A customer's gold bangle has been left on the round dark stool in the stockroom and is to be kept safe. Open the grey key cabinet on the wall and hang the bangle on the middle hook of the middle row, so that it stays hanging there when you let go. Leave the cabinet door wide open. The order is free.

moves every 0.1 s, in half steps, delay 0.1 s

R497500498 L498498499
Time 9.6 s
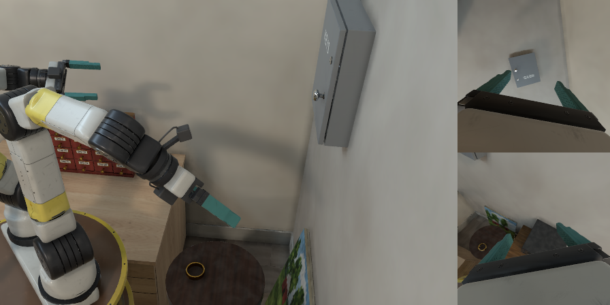C536 R496657409567573511549466420110e383630454 L395666564599507512492456590110e310638473

L505498497
L516498492503502500495
R498498499 L537494486509508502500
L558492477514512501495
L578490472517516501500
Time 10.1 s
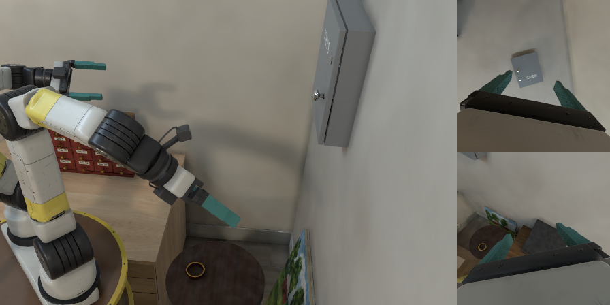C536 R496657409567573510549466420110e383630454 L401665562599507508496453588100e310637474

L594490467522518502494
L603490466523518500500
L604488464524518498495
L603488466524518498500
L603488466522518497494
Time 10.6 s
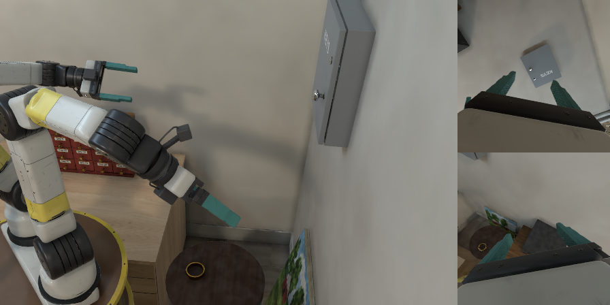C536 R496657410567573510549466420110e383630454 L428663553599508493511436576089e312634486

L603488466524516496500
L603488469524512496495
L605488470522510494500
L605488470522510494495
L603488472522508494500
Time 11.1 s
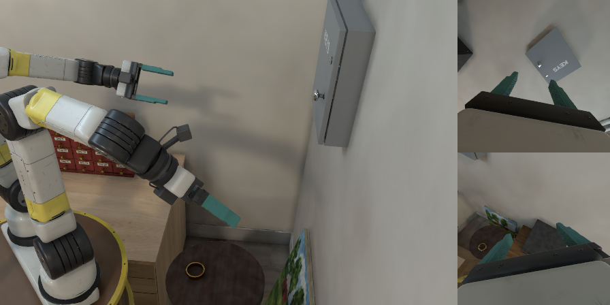C536 R496657409567573510549466420110e383630454 L457660544598508481517421558073e324630502

L602488473522504494494
L604488474522502492500
L605490476522500492497
L607490477522498492500
L606488478522496492500
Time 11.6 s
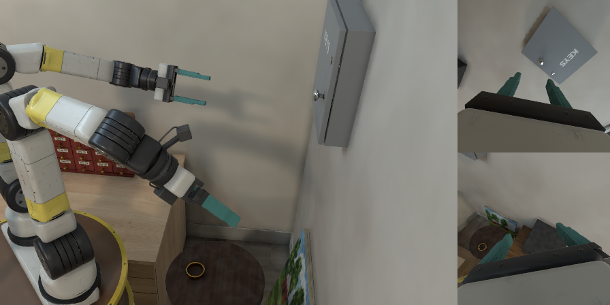C536 R496657409567573510549466420110e383630454 L487657537598506479514410540064e340630516

L604488480521494493500
L606488481522492494500
L605488483523490493500
L605490486522488492500
L607490487522486492500
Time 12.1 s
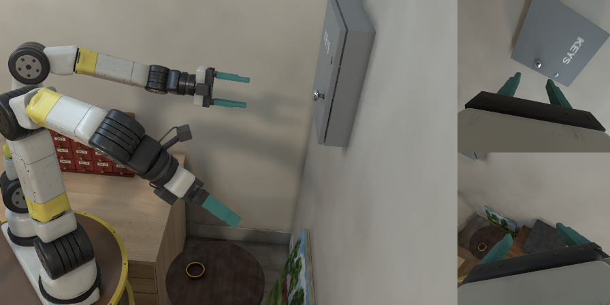C536 R496657409567573510549466420110e383630454 L516655531599504485507403521064e362633525

L607492490522484494500
L607492490522484494500
L607492493522484494500
L600492492516488495500
L589492493508492496500
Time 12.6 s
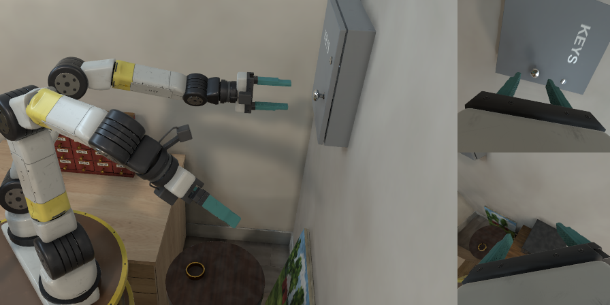C536 R496658409567573510549466420110e383630454 L546653528600501498501400502064e388642520

L574492499
L558494500501498498500
L542496505
L529496505
L516496505
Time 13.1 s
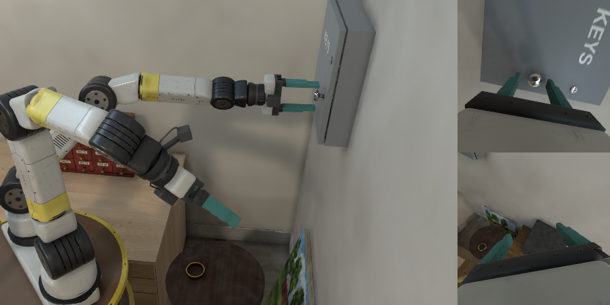C536 R496658409567573510549466420110e383630454 L564653526600500501500400500064e407655520

hold
hold
L496498499500500500460
L497498500500500500460
L496498502500500500460
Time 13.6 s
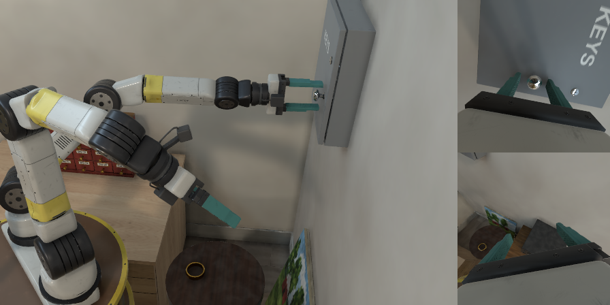C536 R496658409567573511549466420110e383630454 L566652527600500501500400500064e410658521

hold
hold
L496498499500500500460
L496502499500500500490
L496502499500500500490
L496502499500500500490
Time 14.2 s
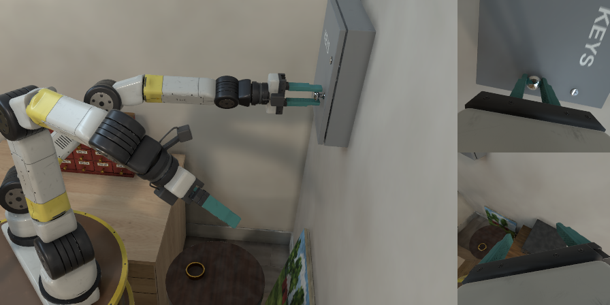C536 R496658409567573510549466420110e383630454 L566652527600500501500400500033e410658521

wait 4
L487500500
L478500503
L459500506500502500500
L442498513
L422498525500504500500e433454524
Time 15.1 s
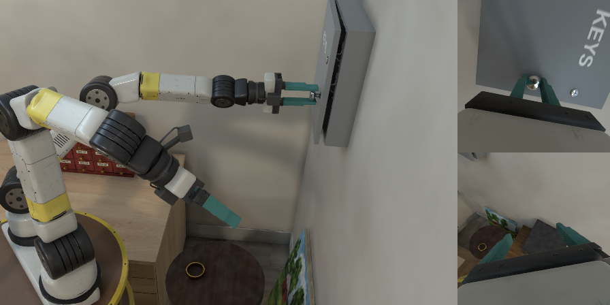C536 R497658409567573511549466420110e383630454 L562652528600500499500400500033e406654522

L412498535500504500500e422458538
L407498547500504500500e420464544
L411498555500504500500e423474544
L415498563500504500500e427482545
L420498570500502500500e435488541
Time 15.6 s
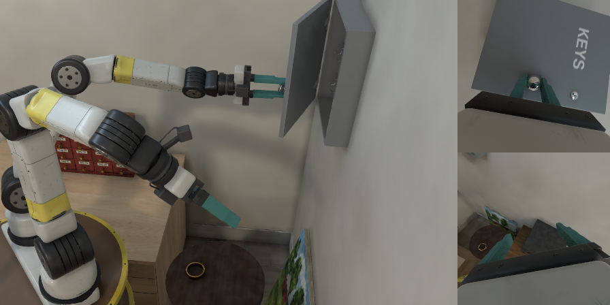C536 R496658409567573511549466420110e383630454 L540652538600500493500400500033e384644533

L428498579500502500500e444494535
L435498584500504500500
L443498590500504500500
L452498594500502500500
L460498600500502500500
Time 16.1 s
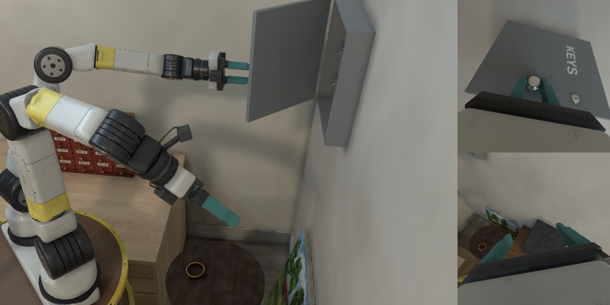C536 R496657409567573511549466420110e383630454 L521652559599500488500400500033e369642542

L467500604500504500500
L479498605500504500500
L488500607500502500500
L497498604500502500500
L505498598500502500500
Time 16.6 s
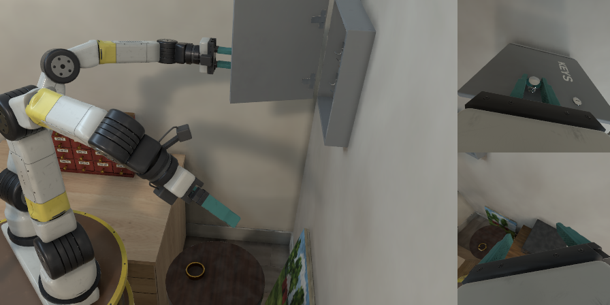C536 R496657410567573511549466420110e383630454 L514652586598500482500400500033e371648552

L510498581500502497500
L511498564
L510500543500500500500
L507500526
L503500512
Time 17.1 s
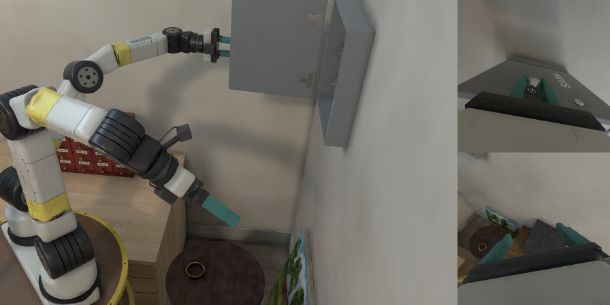C536 R496657410567573510549466420110e383630454 L516652606598500479500400500033e383663563

hold
hold
R497508508500498500500 L498500499500498500527
R498520519500494503500
R497534536499490507500
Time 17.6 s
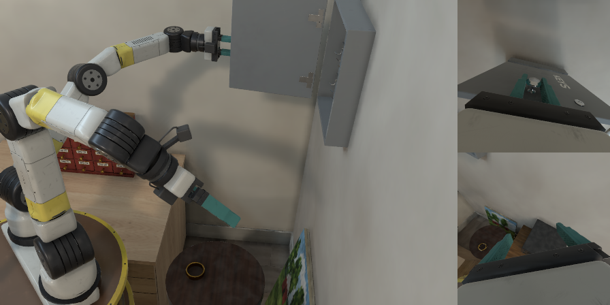C536 R496658410567573511550466420110e383630455 L516652608598500479500400500033e384665564

R497550553500488510500
R494564569500484513500
R492574578500482513500 L494496498
R493578581500480513500 L488496499
R494578579500480513500e502500504 L479496501
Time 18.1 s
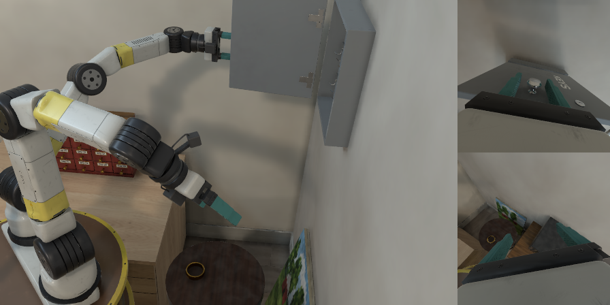C536 R496673426558579519563471427110e380630456 L516652608598500480500400500060e384664564

R492580578502482514500 L461498505
R491580577502484514500 L443500511
R491580577503484512500 L425496512
R492582575501486511500 L413498514
R492584572503486510500 L409498515
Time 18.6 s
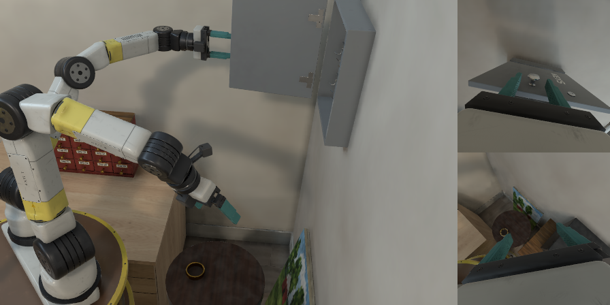C536 R494696448544585528577481439110e381630455 L504652610598500480500400500060e373658563

R490584571504486508500 L414498516
R489584570504488508500e530496481 L425498512
R490584568504490508497e540496478 L437500509
R490586565505492507500 L455500506
R488588564506492505500 L473498502
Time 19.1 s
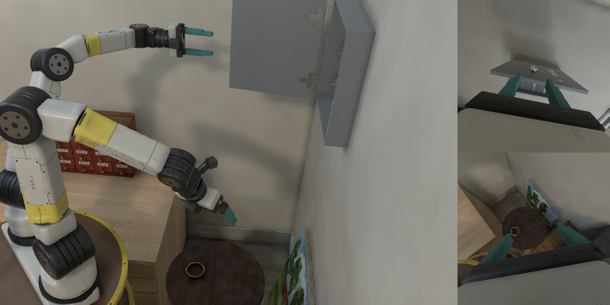C536 R493719468532588535585489448110e388629449 L483652615598500480500400500060e359651561

R488590561508494503500 L488498499
R487590559508494503500
R487592556508494503500 L498498496
R487594553509496502500
R486594550508498499500
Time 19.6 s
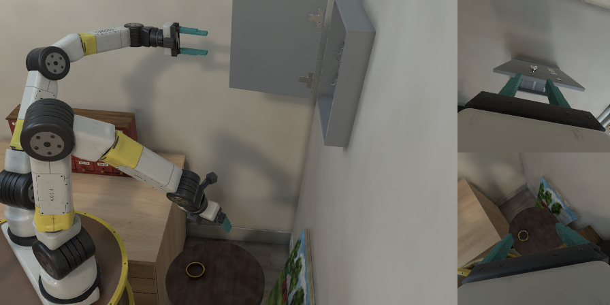C536 R490745486526587542588496454107e407629435 L480652616598500480500400500060e357650560

R483596548508498499500
R481598544510498497500 L498498499
R480600538510500497500
R478602531510500497500e640598464
R477604526508500496497e636616469
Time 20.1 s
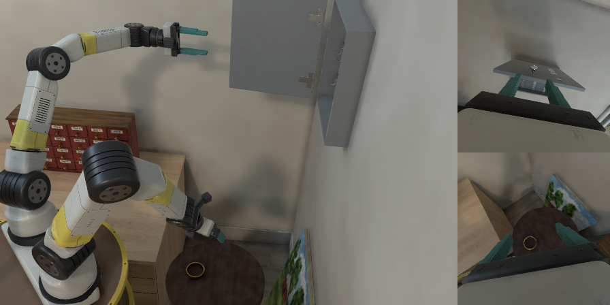C536 R485771499525583549589499455107e442644418 L480652616598500480500400500060e357651561

R474604520508500496500e628632473
R471604511507502498500e611640478
R472594503e587628486
R476578499501500498500e561604494
R482554496e537570498
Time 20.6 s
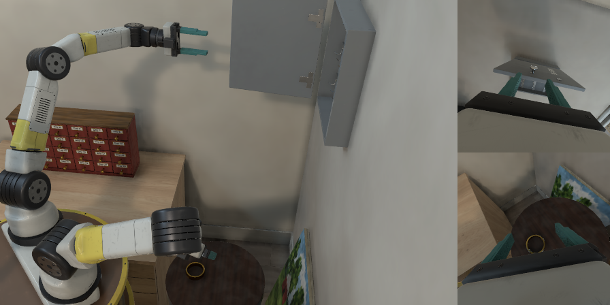C536 R479799504527579555589500455104e473678411 L480652616598500480500400500060e357651560

R488530496e520540500
R494514495e509518502
R497506498
hold
hold
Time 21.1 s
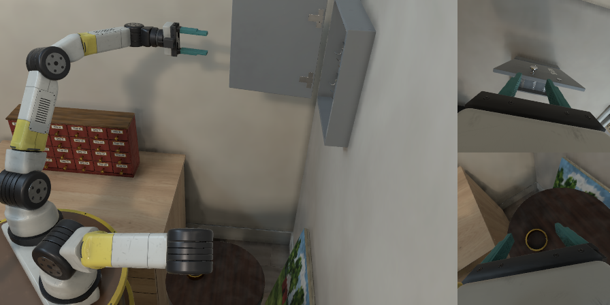C536 R476808503527579555589500455104e479690410 L480652616598500480500400500060e357651561

hold
hold
R498498499
R497498498 L495498496
hold
R498498499
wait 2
R498506499
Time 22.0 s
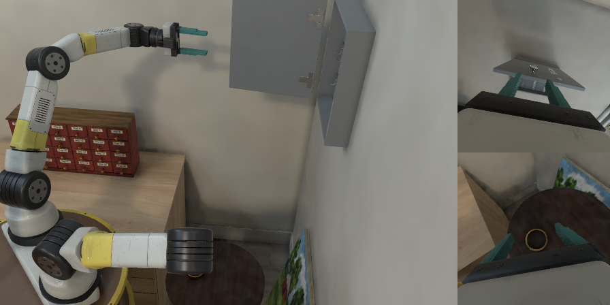C536 R476808503527579555589500455104e478689410 L480652615598500480500400500060e357650560

R498518499500500500496
R497534500
R496546499500500500491
R497546498
R498538499500500500488
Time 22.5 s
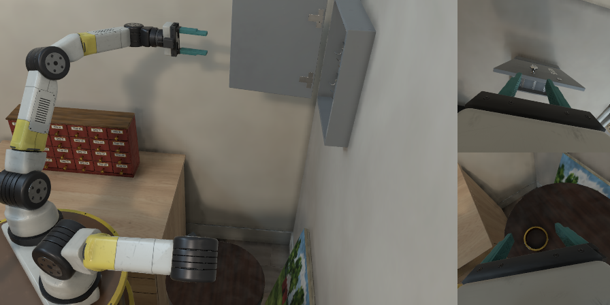C536 R476815503527579554589500455104e482698410 L480652615598500480500400500060e357650560

R498530499
R497520500
R498510499
hold
hold
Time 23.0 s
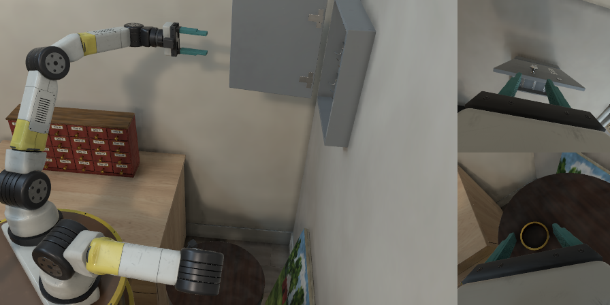C536 R476822503527579555589500455092e484706410 L480652615598500480500400500060e357650560

R498498499500500500460
R498498499501500498460
R498498499501500498460
R497498500500500500460
R499498502500500500460
R500500500500500500490
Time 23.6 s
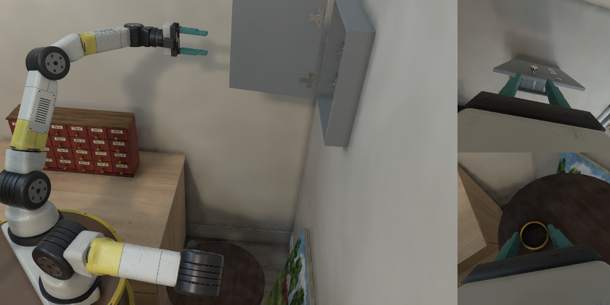C536 R475822503527579555589500455069e484707409 L480652615598500480500400500060e357650560

R498500499500500500490
R498498499500500500490
hold
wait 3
R504490501
R512476504
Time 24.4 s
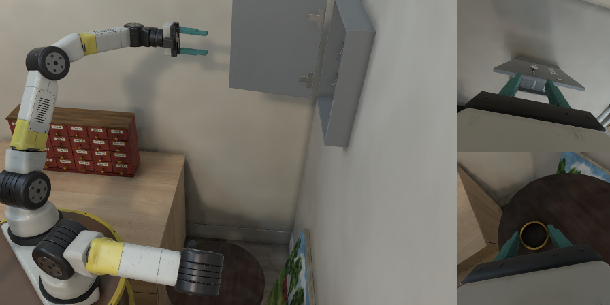C536 R476822503527579555589500455069e484707409 L480652615598500480500400500060e357650560

R523456510
R533438516
R545422520502504491500
R551410522502508481500
R554402525504510472500
